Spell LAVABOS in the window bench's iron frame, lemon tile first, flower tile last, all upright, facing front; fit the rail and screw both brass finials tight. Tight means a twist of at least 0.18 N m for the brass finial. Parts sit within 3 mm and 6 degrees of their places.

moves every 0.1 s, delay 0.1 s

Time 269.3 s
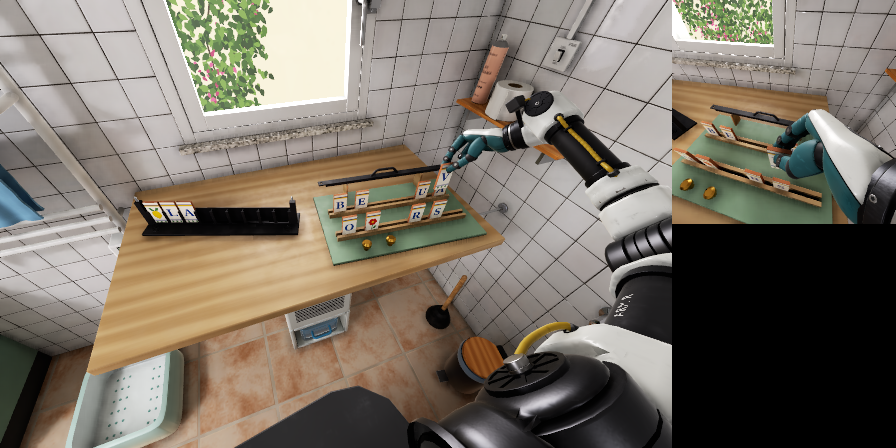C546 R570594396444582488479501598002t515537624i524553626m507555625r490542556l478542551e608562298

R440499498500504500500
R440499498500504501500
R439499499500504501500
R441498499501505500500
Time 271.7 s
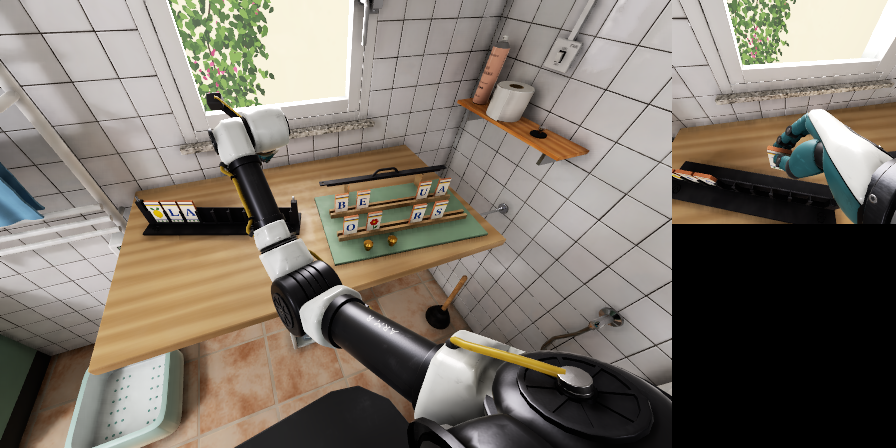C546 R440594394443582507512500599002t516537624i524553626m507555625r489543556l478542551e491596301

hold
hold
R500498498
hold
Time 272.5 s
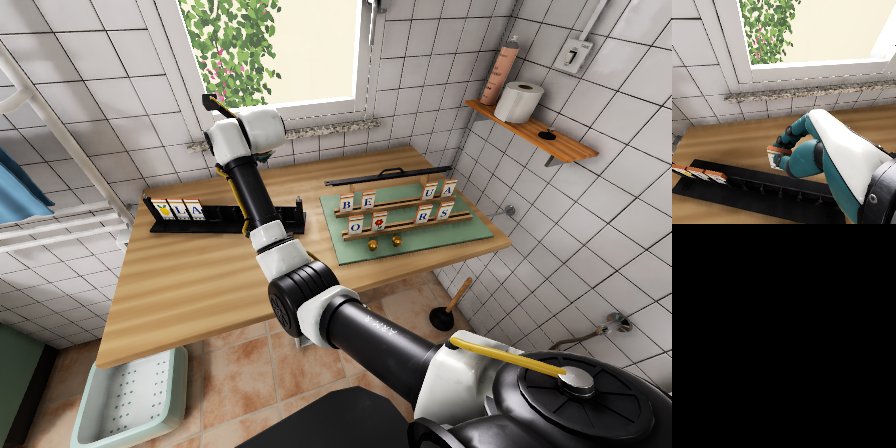C546 R440594393443582507512500599002t515537624i524553626m507555625r489543556l478542551e490596301

B498511550
B498509538
B499504519
hold
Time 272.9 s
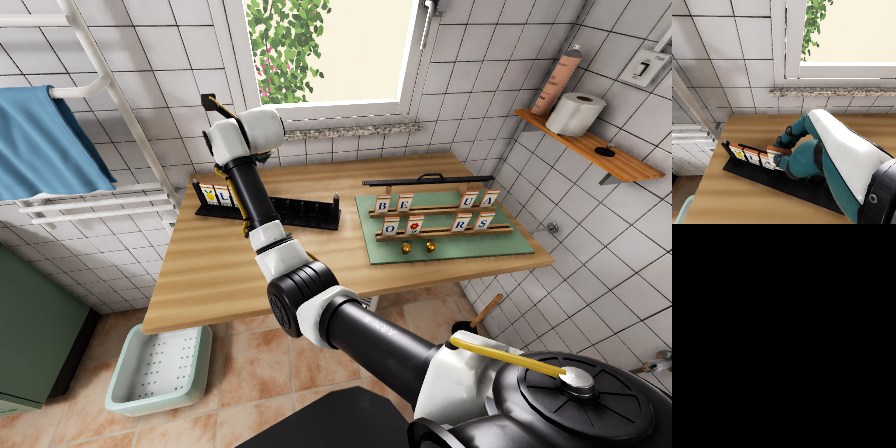C546 R440594394443582507512500599002t516537624i524553626m507555625r489543556l478542551e492596302

hold
hold
hold
hold
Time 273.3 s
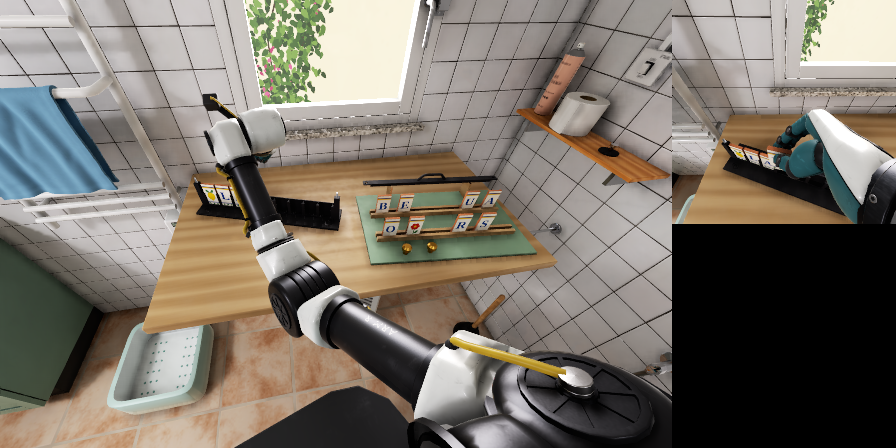C546 R440594393443582507512500599002t516537624i524553626m507555625r489543556l478542551e490596301

R500509501
R503521506
R505531509
R503529509
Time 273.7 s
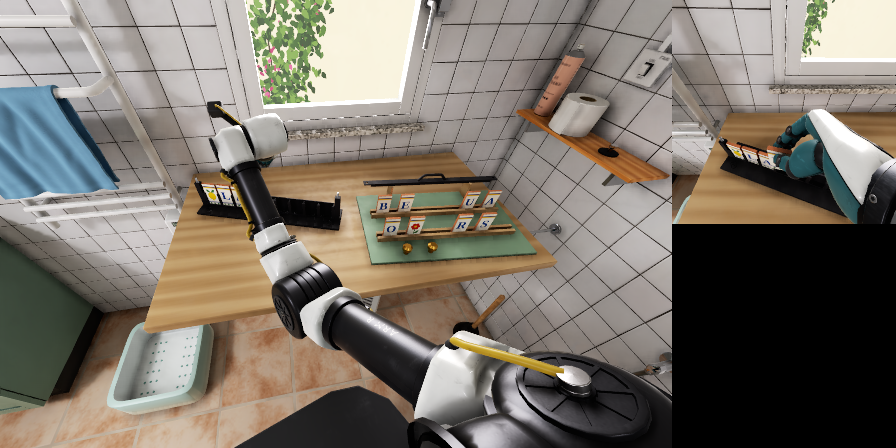C546 R441601396443582507512500599002t516537624i524553626m507555625r489543556l478542551e493598301

R502518505500501500500
R500506501
hold
hold
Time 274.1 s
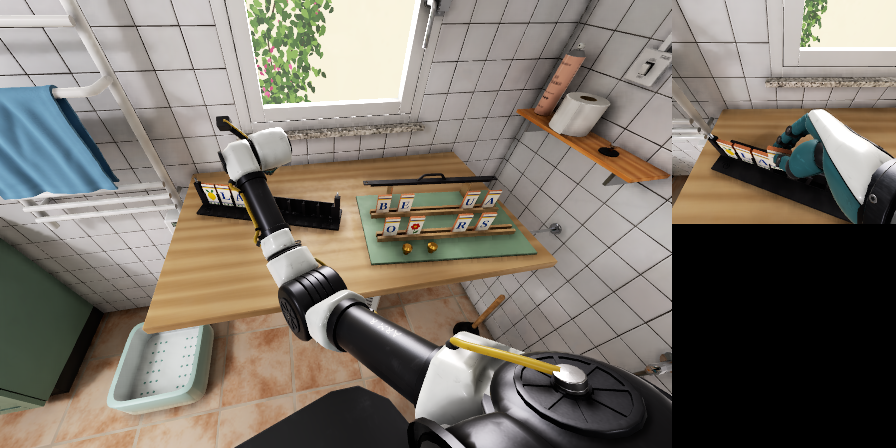C546 R441606397443582507513500599002t516537624i524553626m507555625r489543556l478542551e494600301

hold
hold
R500499499
R501499500
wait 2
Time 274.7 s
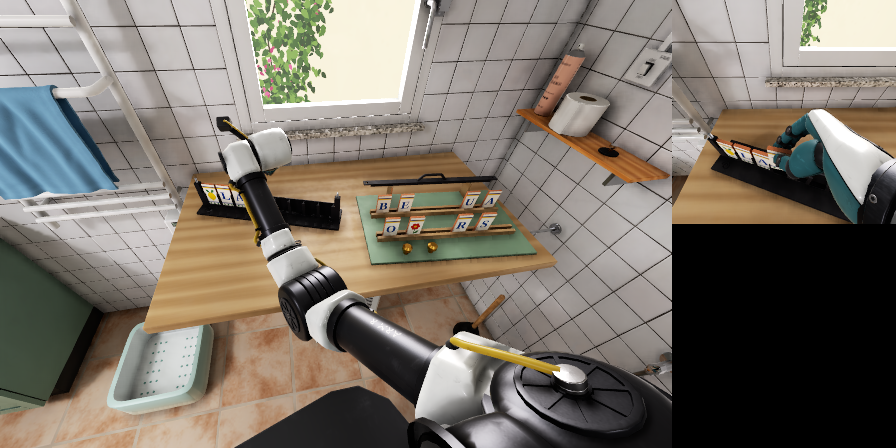C546 R442606398443582507513500599002t516537624i524553626m507555625r489543556l478542551e494600301

hold
R500498499500500501500
R500500501500501503500
R500502502501503505500
R499504502501503505500
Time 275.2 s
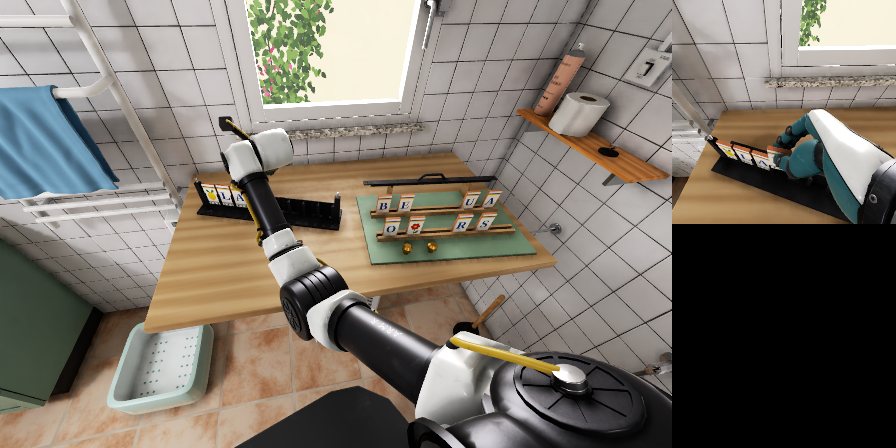C546 R442607399441580508514500599002t516537624i524553626m507555625r489543556l478542551e495600301

R499504502501503505500t504515495m499493496
R499503503500502504500
R500503502500502503500
R500503501
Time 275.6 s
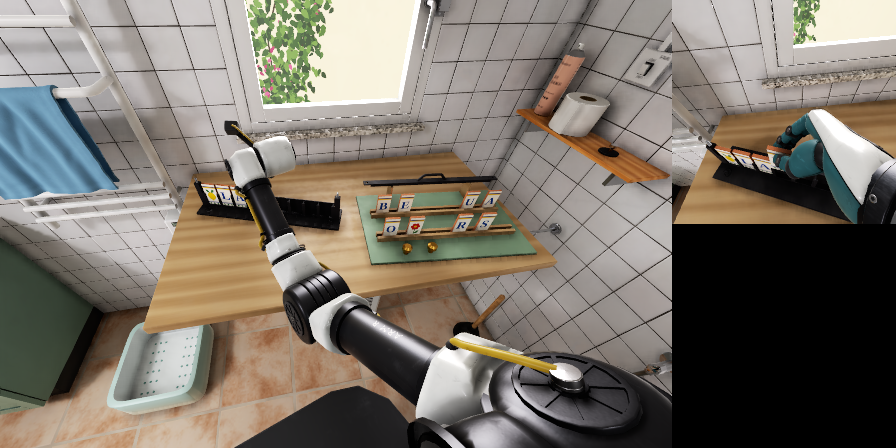C546 R441609400437577510517501599002t516537624i524553626m506554625r489543556l478542551e496602301

R500504500
R500506499m499495497
R499507499
R499498499
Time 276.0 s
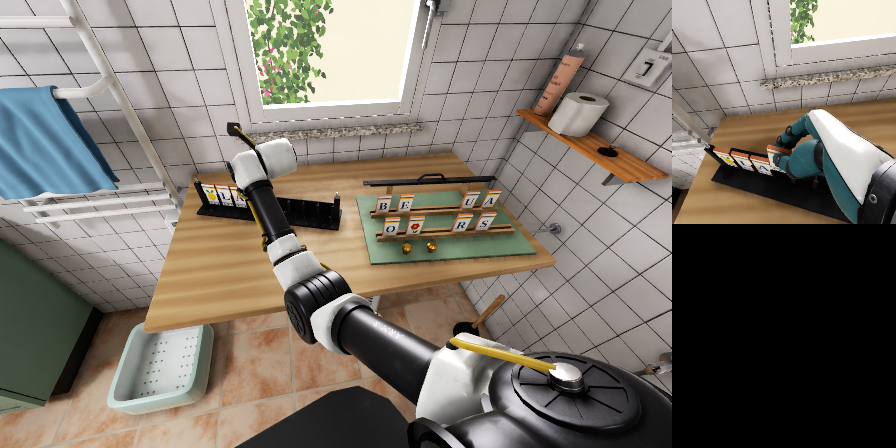C546 R441609401436576511518500598002t517537624i524553626m506554624r489543556l478542551e496602301

hold
hold
Rt501514495m500495498
hold
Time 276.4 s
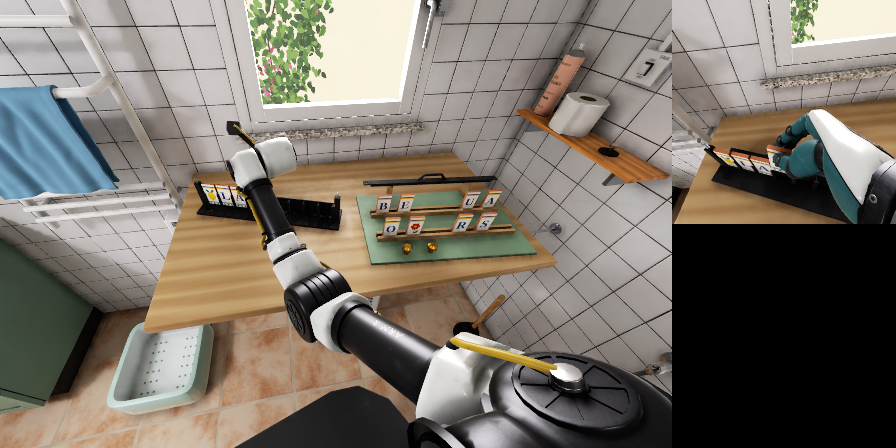C546 R441609401436576511518501598002t517537624i525554626m506554624r489543556l478542551e496602301

hold
R499495498
R499492497
R499491495
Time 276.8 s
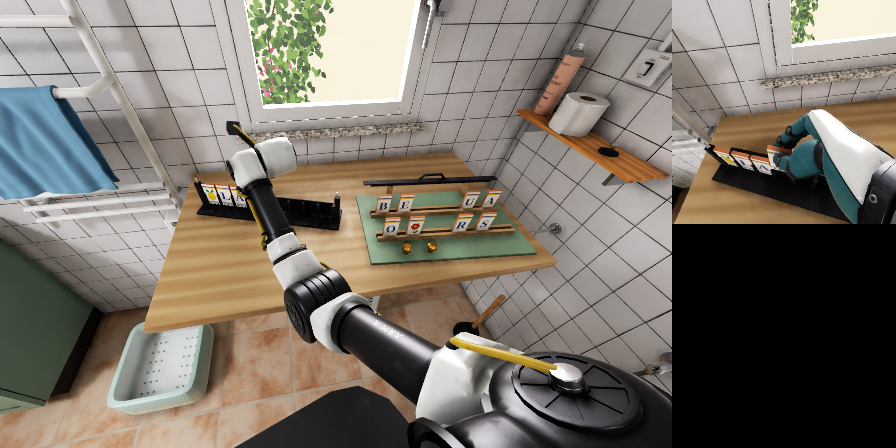C546 R441608400436576511518501598002t516537624i524554626m506555625r489543556l478542551e496602301

R499493492
R499496492
hold
hold
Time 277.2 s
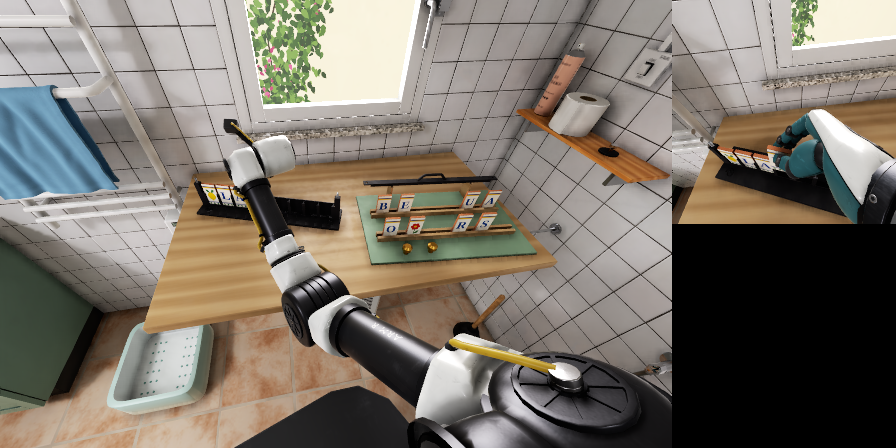C546 R441607398436576511518501598002t516537624i524554626m506555625r489543556l478542551e495602300

hold
hold
R499500500501500497500
R499501500502501494500
R499502501503501494500
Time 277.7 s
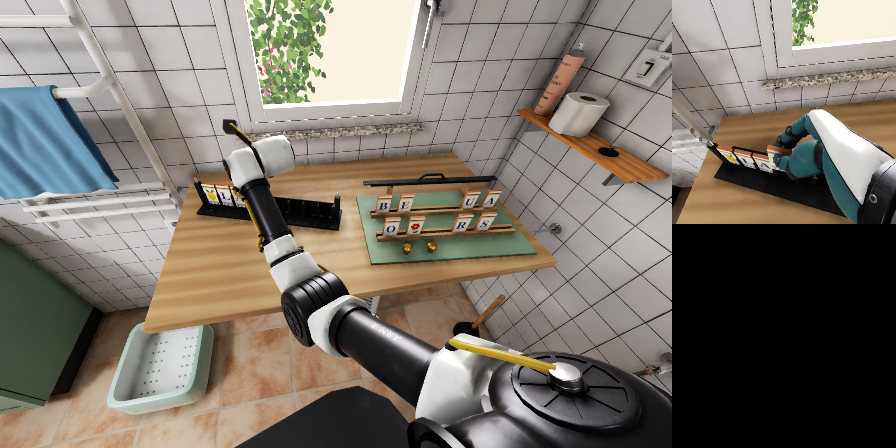C546 R441608399439578512518499598002t516537624i524554626m506555625r489543556l478542551e495602300

R499503501502501496500
R500504502
R500504501
R501504500
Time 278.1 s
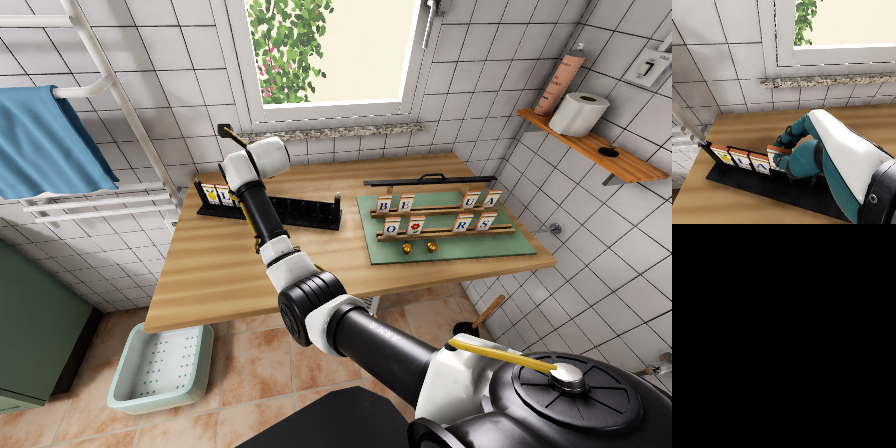C546 R441610400442580514519497598002t516537624i524554626m506555625r489543556l478542551e494601300

R500504498
R500502498
hold
hold
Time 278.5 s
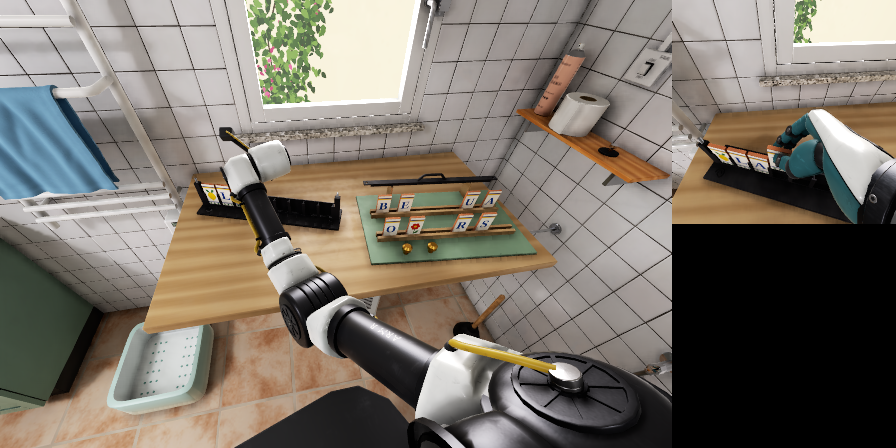C546 R441611400442580514519497598002t516537624i524554626m506555625r489543556l478542551e495602299

R500515499
R500529498
R500531498
R499516499
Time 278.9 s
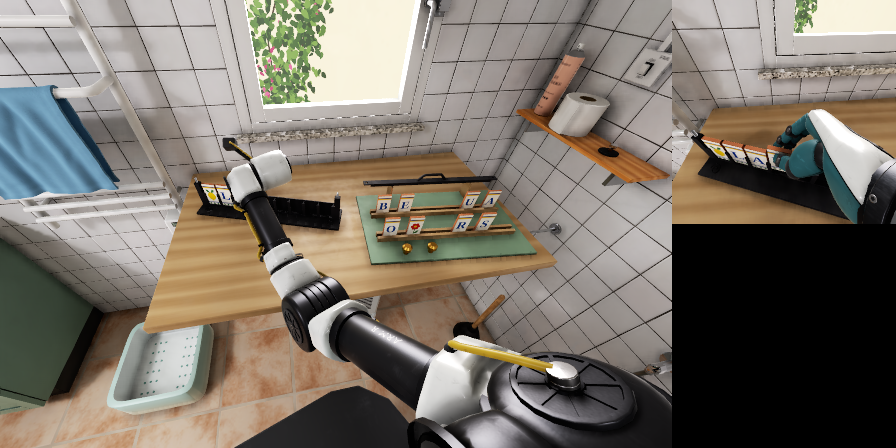C546 R442620400442580513519497598002t516537624i524554626m506555625r489543556l478542551e496605298

R499506499t500514495i497490496m500495498
hold
hold
hold
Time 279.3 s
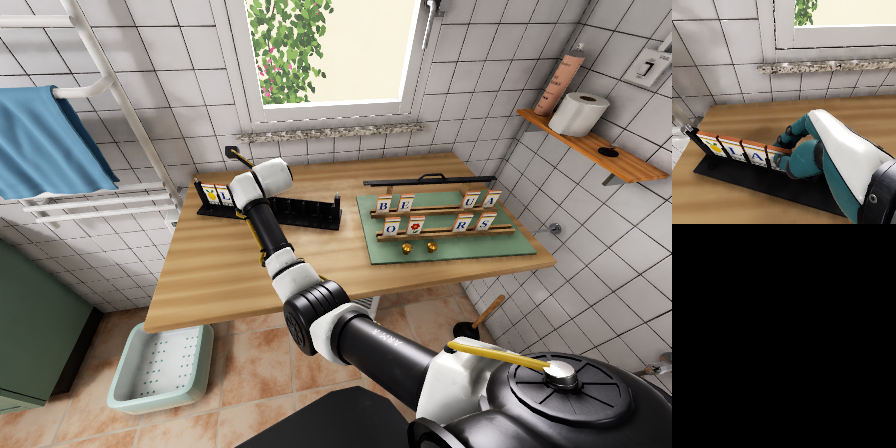C546 R441621400442580514519497598002t516537624i524554626m506555625r489543556l478542551e496605298

R500499499t501510497i498493497m500496498
R500498499t500504499i499498499m500499499
Rt500499500i500501500m500501500
Rt500497500i500503500m500503500
Rt500495500i500505500m500505500
Ri500504500
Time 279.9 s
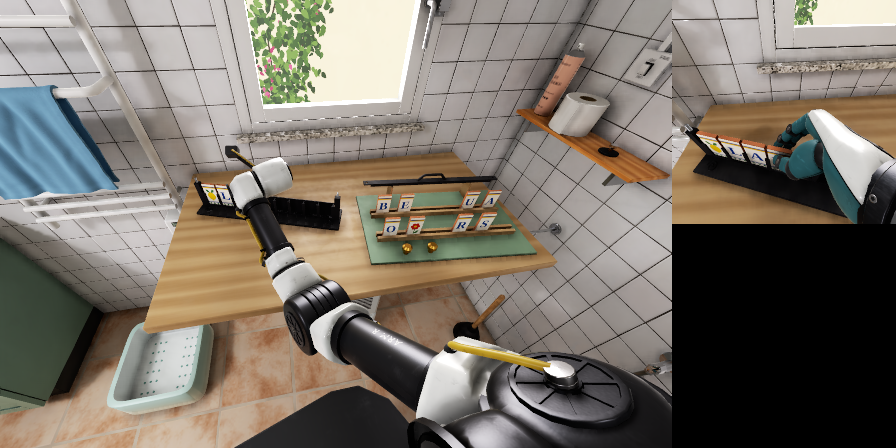C546 R441621400442580513519497598009t516534624i524557626m506558625r489543556l478542551e496605298

Rt500499500i500506500r500499502l500499501
R501486498t500497500i500507499m500504500r500498506l501497503
R503464498i500505499m500504500r500499504l501498506
R516455498500498500500r501498504l501498505
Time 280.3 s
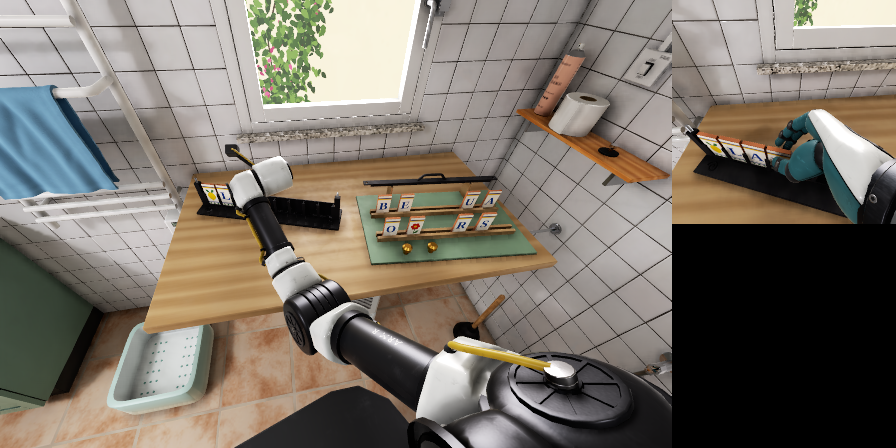C546 R442617400442580514519497598018t515530624i524564625m506563625r490541560l478540554e496604298

R536466499500496500500r500499505l500500502
R554485499500494499500l500500502
R562494500500494499500r500501503
R562497499500493499500r500500502l501499502
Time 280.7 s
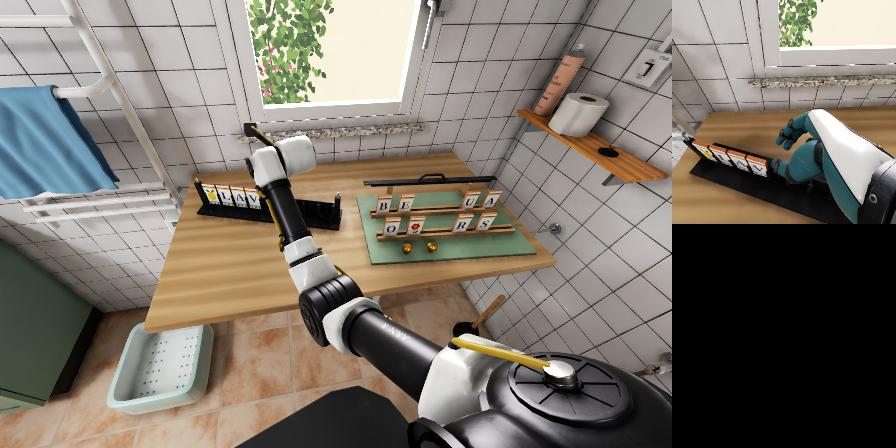C546 R459608400442581510513497599020t515529624i524565625m506564625r490540565l478539558e506608303

R562498499499493500500r500500501l501500502
R561498498499493500500i500499500
R561498499499494499500
R562498499500494499500
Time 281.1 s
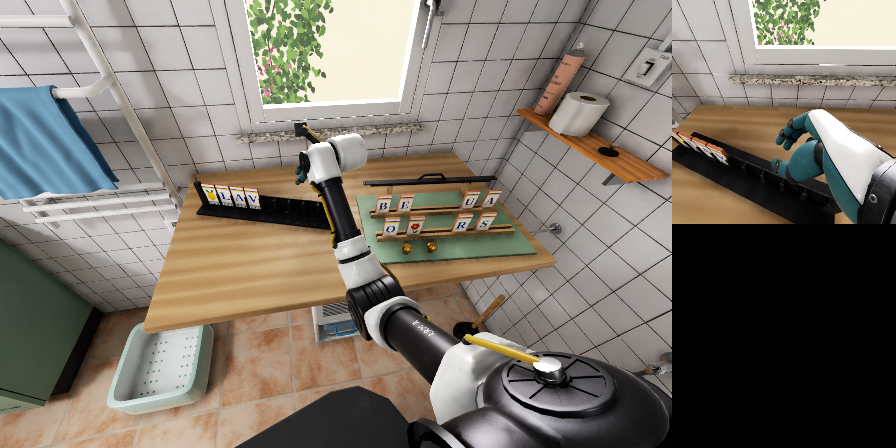C546 R483608400441581504504498600020t515529624i524564625m506564625r490540566l479539559e528613307

R562497499500494500500
R562497499500493500500
R562497499499493500500
R561498499499494499500
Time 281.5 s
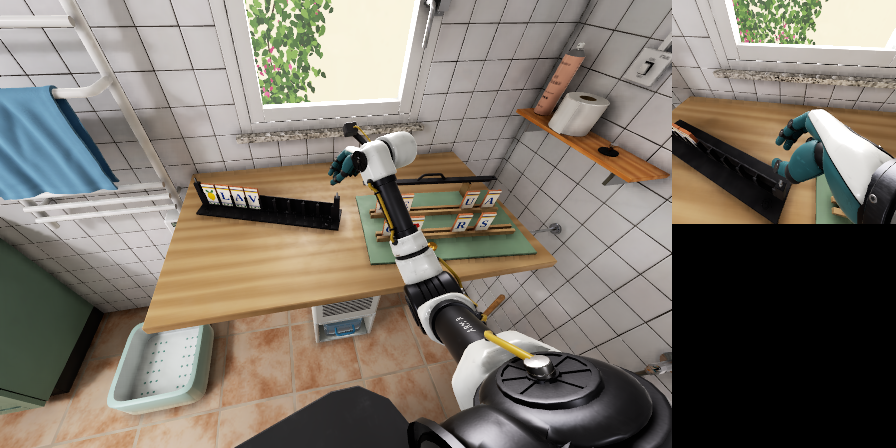C546 R506608400442581499496498600020t515529624i524564625m506564625r490540566l479539559e556610309

R562498499500494500500
R561498499500494500500
R562498499500494500500
R562498499499494500500
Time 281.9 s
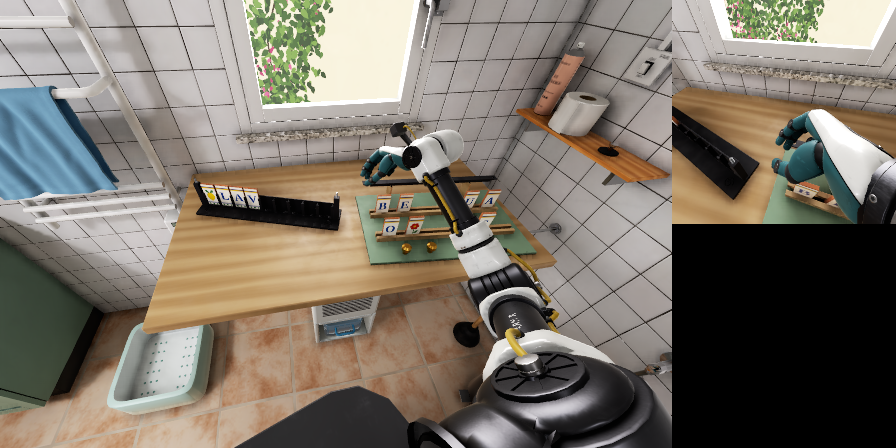C546 R530608401442582494488498599020t515529624i524564625m506564625r490540566l479539559e582598306

R562498499499494500500
R562497499500493500500
R561497499500493499500
R561497499500494499500
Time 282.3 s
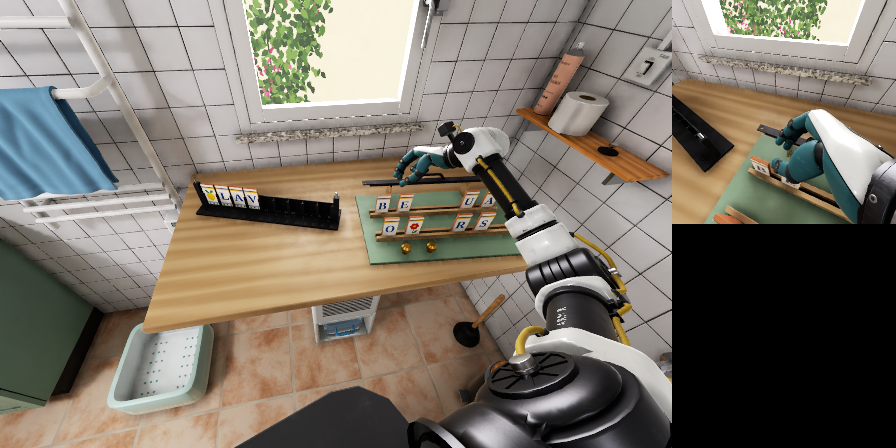C546 R554608401444582489479499598020t515529624i524564625m506564625r490540566l479539559e596584303

R561498499500494499500
R558498499500494500500
R551498499500495500500
R544498498499496499500
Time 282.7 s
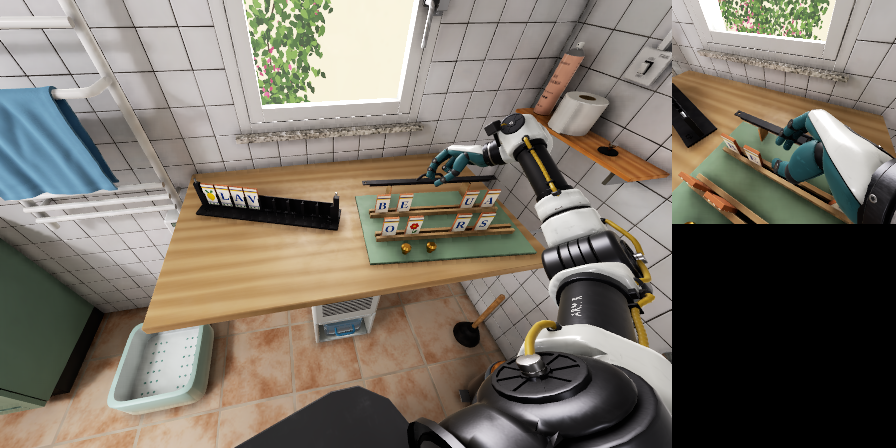C546 R576608402444582485472499596020t515529624i524564625m506564625r490540566l479539559e595578307

R531499497499497499500
R514499497
R502499497
hold
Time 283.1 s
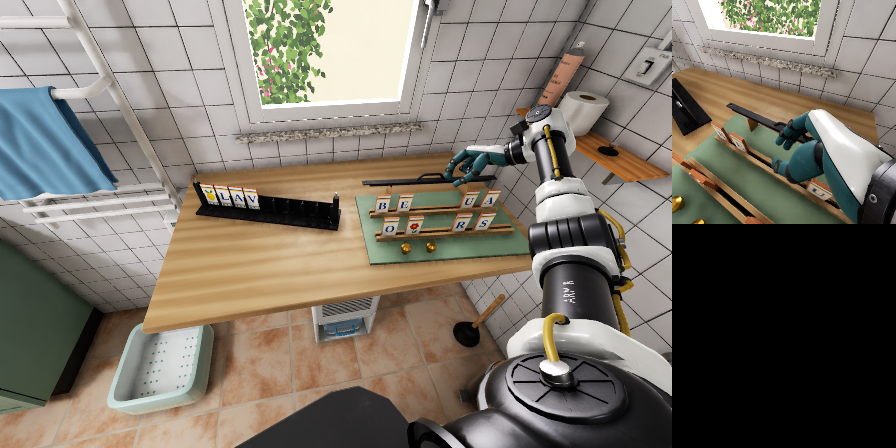C546 R585608402445582483469500595020t515529624i524564625m506564625r490540566l479539559e591575312

hold
hold
hold
R498498496
hold
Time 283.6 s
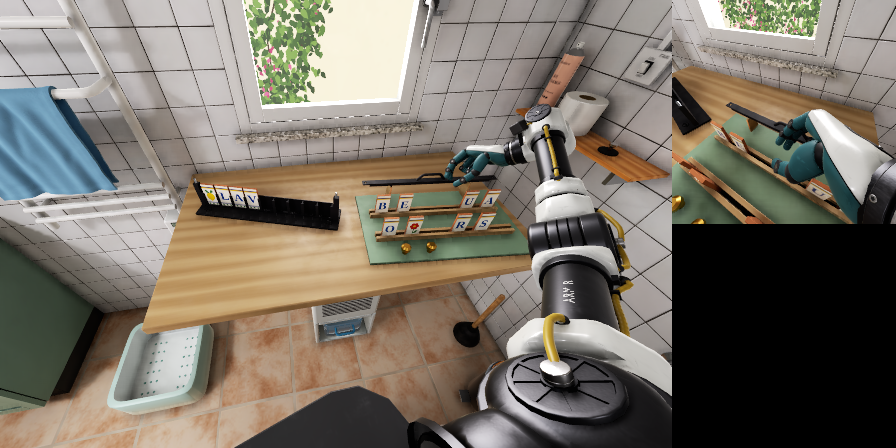C546 R585608401445582483469500595020t515529624i524564625m506564625r490540566l479539559e591575312

R498497496
hold
hold
R499498497
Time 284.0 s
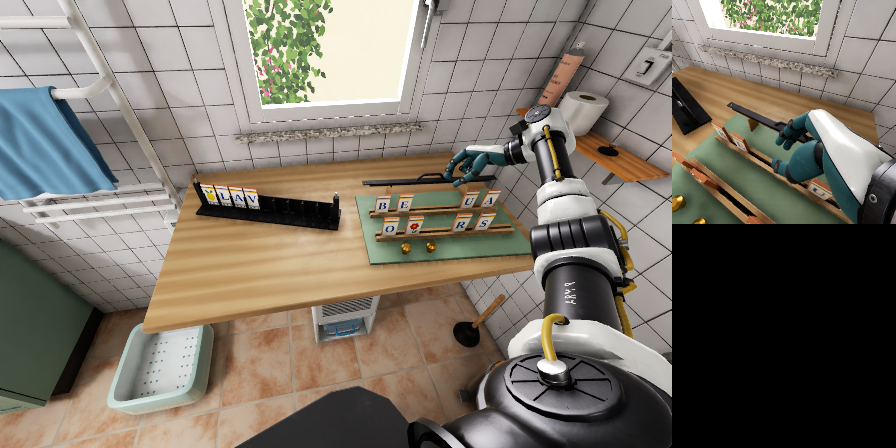C546 R585608401446582483469500595020t515529624i524564625m506564625r490540566l479539559e592575312

B501499498
B508493488
B518484471
B529474454
B534468444
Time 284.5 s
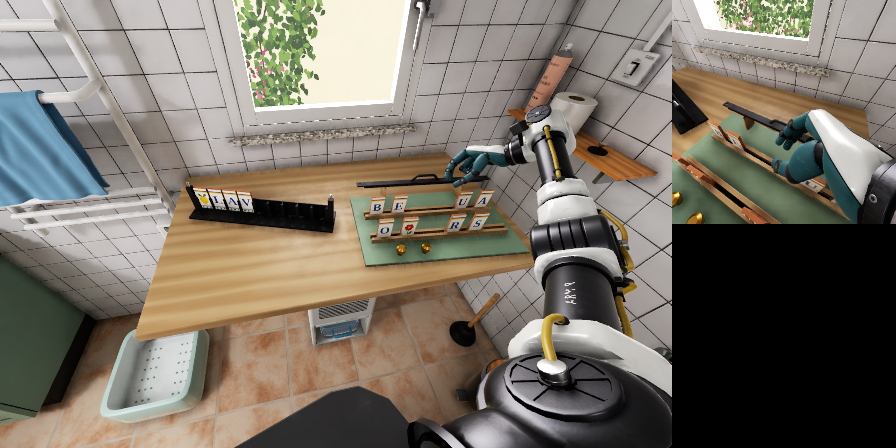C546 R585607402446582483470500595020t515529624i524564625m506564625r490540566l479539559e595575315

R499502504500499500500 B534468445
B528474455
B517484471
hold
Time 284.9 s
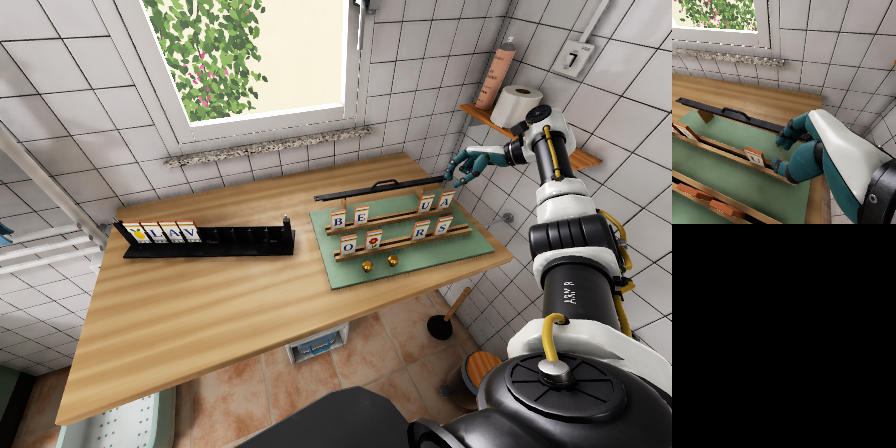C546 R584609400445582482469500595020t515529624i524564625m506564625r490540566l479539559e592575309

hold
hold
hold
hold
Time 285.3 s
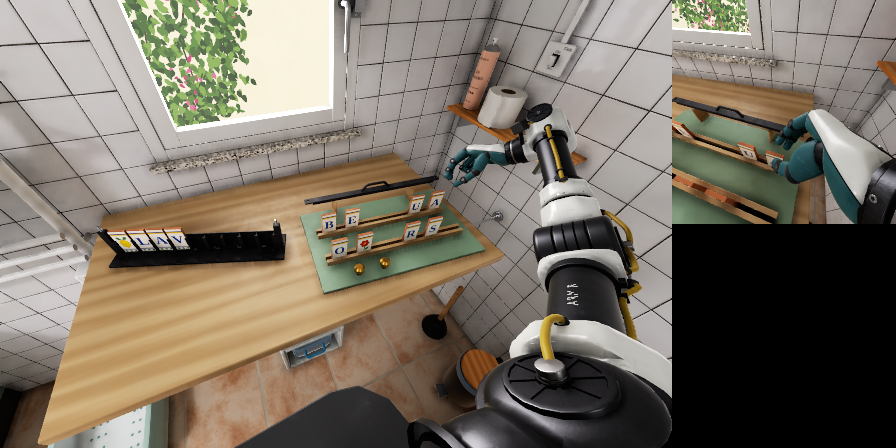C546 R585607401446582483469499595020t515529624i524564625m506564625r490540566l479539559e592576313

hold
hold
hold
hold
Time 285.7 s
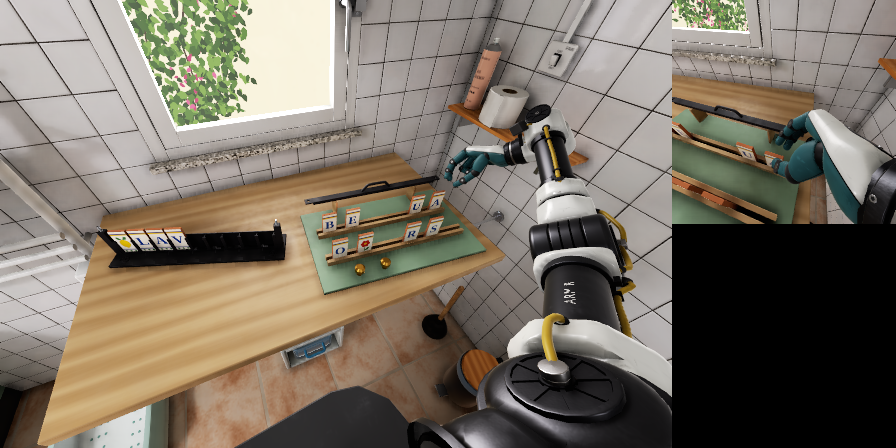C546 R584608401446582482469500595020t515529624i524564625m506564625r490540566l479539559e592575311

hold
hold
R491509501
R484519503
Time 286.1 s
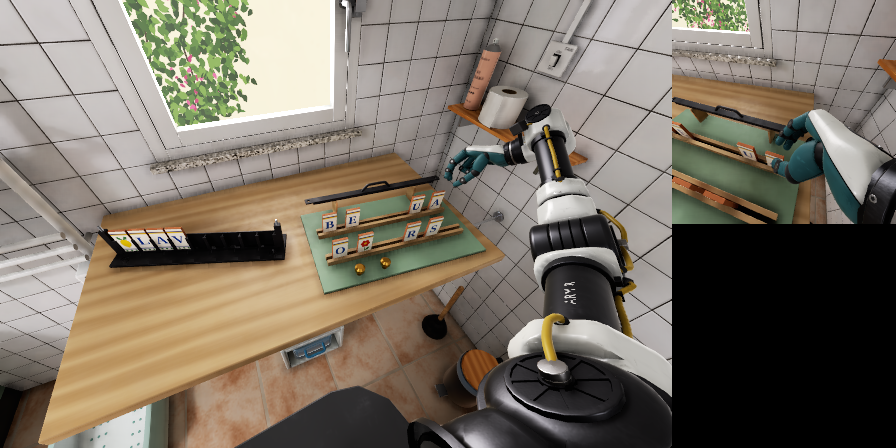C546 R585608401446582482469500595020t515529624i524564625m506564625r490540566l479539559e591576312

R483526503499500501500
R489525501t500505500i500496500m500495500
R495523499
R498520498t500505500i500495500m500495500
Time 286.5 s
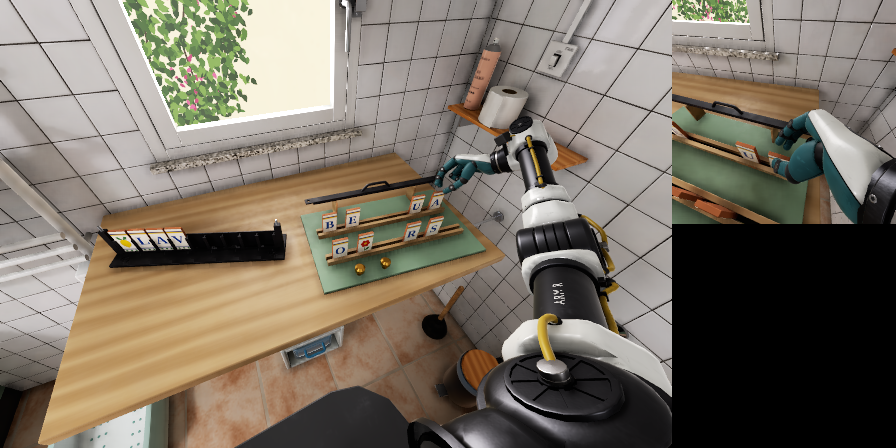C546 R580618403445581482469500595015t516531624i524562625m506562625r490540566l479539559e587580314

R499513497t499504500i500495500m500495500
Rt499504500i500495500m500495500
Rt500504500i500495500m500495500
Rt500501500i500495500m500495500
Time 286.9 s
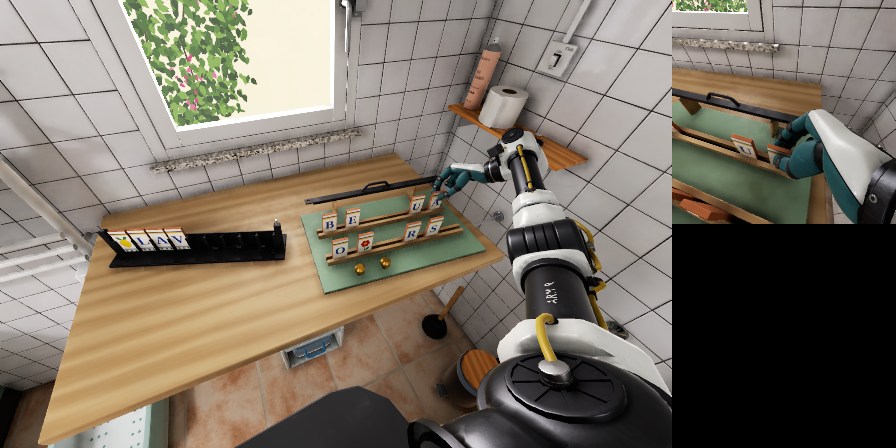C546 R580623403445581482469500595005t515536625i524556625m506556625r490540566l479539559e586580314

Rt500504499i499499499m500499499
Rt501510497i499497499m499497498r500500498l500500499
Rt502516495i498496498m499495497r500500497l500500497
R498485497t502515494i498494497r500500497
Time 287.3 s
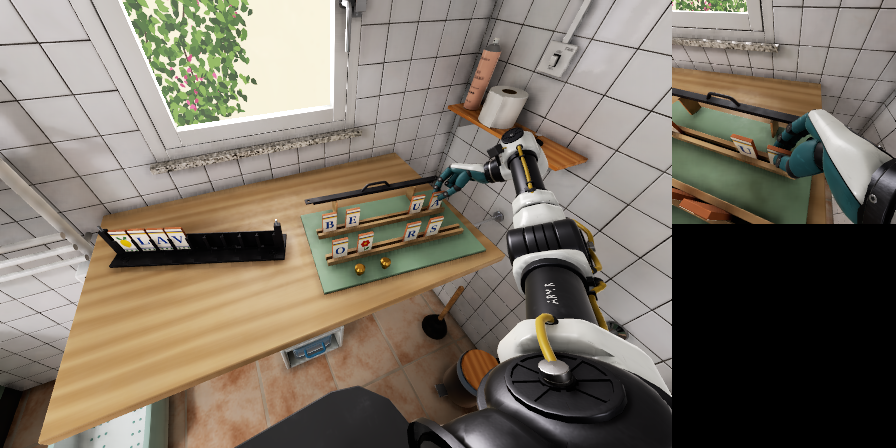C546 R580623403445582482469500595003t515537625i524555626m506555625r490540565l479539559e586580314

R498463497t501515495i498492497m500492497r500500497l501501497
R499443497m500492496r500500497
R498435496r500500497l501501498
R488442496500501500500r500500497l500500498
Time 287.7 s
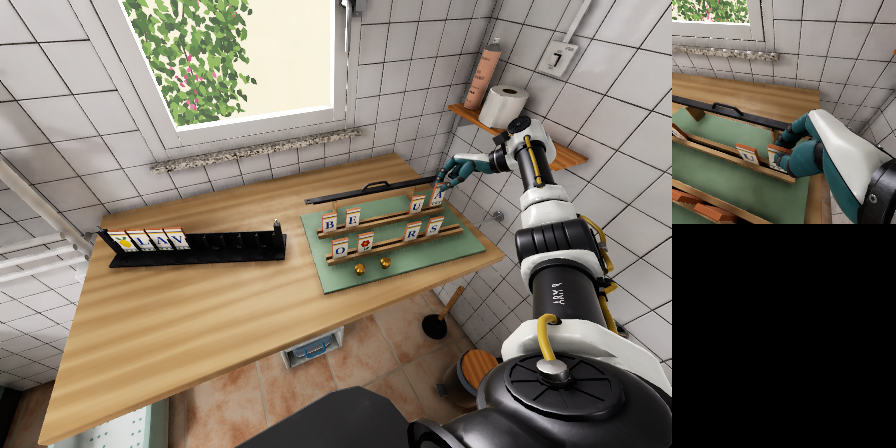C546 R579609403445582482469500595002t515538624i523555625m507555625r490540561l479540555e590576313

R470456496500502500500
R452473496500503500500r500501497l500500498
R441487495500503500500
R437495495500504500500
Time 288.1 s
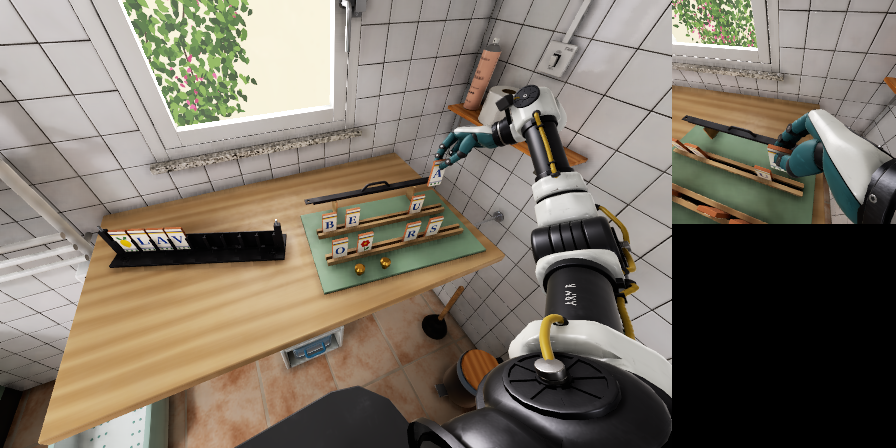C546 R567594402445582484472500596002t515538624i523555625m507555625r490540558l478540553e593578309

R436499495500504501500r500501499l500501499
R438498496501504501500
R437498496501503501500
R437498496500503500500r499501499l500501499
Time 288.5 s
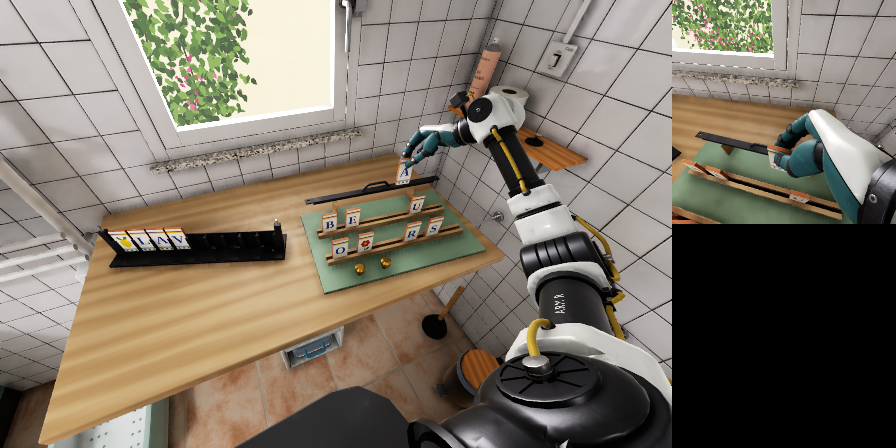C546 R544594401444582487477500597002t515538624i523555625m507555625r490541557l478541552e588587310

R437498496500503500500
R438498496500504500500
R438498496500504500500
R438498496500504500500
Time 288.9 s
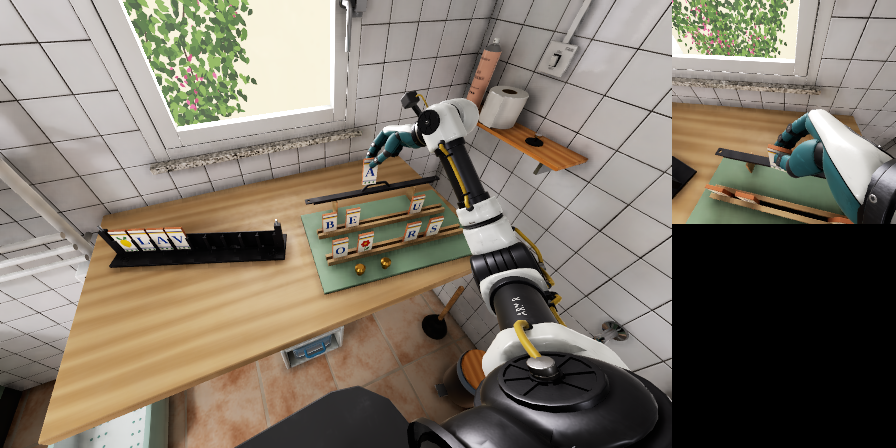C546 R520594400444582489481500598002t515538624i523555625m507555625r490542556l478542551e568599314

R437498496500503500500
R437498495501503500500
R438498495501504500500
R437498495500504500500
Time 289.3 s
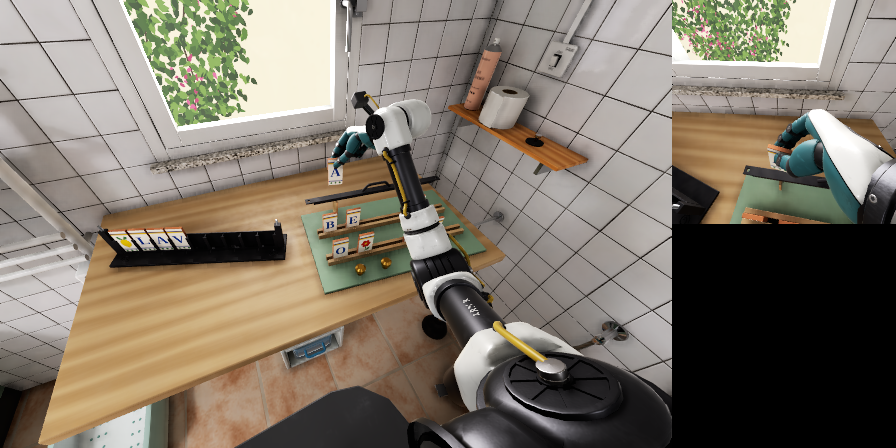C546 R497594398443582492486500599002t515538624i523555625m507555625r490542556l478542551e541605316

R438498496500504500500
R438499496500503500500
R439499496500504500500
R438498496500504500500
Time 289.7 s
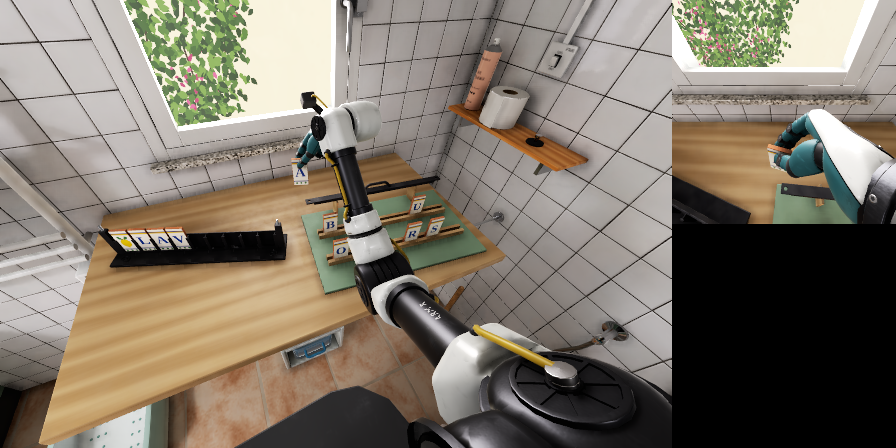C546 R473594397442582494490500600002t515538624i523555625m507555625r490542556l478542551e517603312

R437498496501504500500
R437498496501504499500
R437498496501504499500
R438497496500504500500
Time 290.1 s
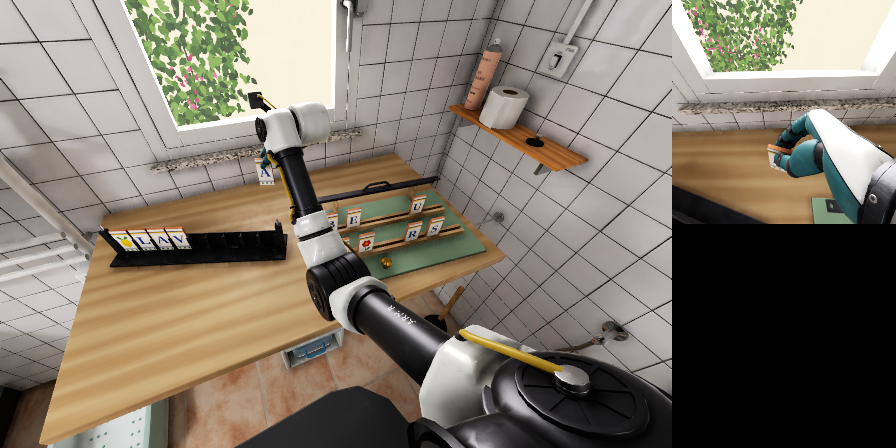C546 R449594396443582497496500600002t515538624i523555625m507555625r490542556l478542551e498596307

R438498496500504500500
R451498496
R472498497
R493498498501501501500
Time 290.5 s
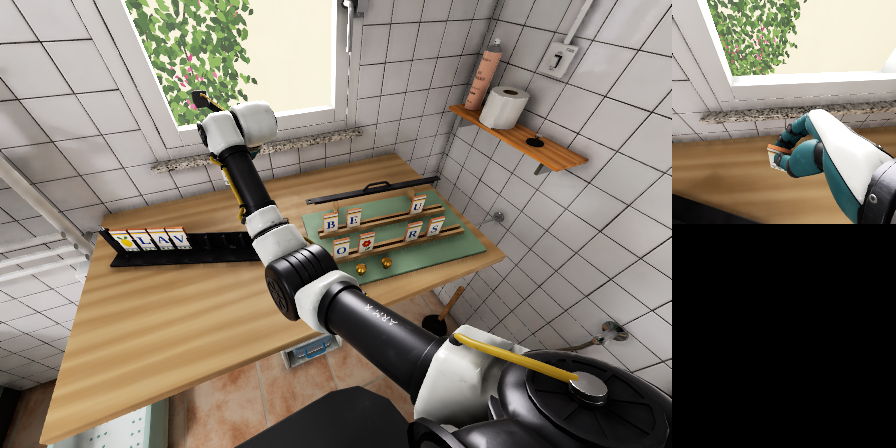C546 R428594395443582499499501600002t515538624i523555625m507555625r490542556l478542551e488588304

R501498499
hold
hold
hold
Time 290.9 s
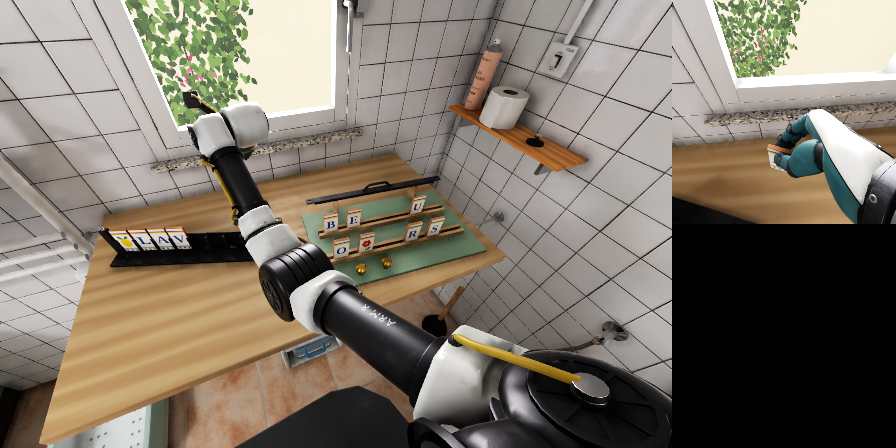C546 R428594395442582500500500600002t515538624i523555625m507555625r490542556l478542551e488588304

R499499499
R500499500
hold
hold
